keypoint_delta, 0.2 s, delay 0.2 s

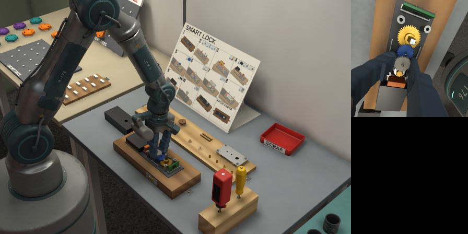R -80 1088 1222, -11 99 -9, -74 -14 -66, 28. Camera 1158, 0 61 80, 100 1 0

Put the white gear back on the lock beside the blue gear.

R501500500510503511487498490
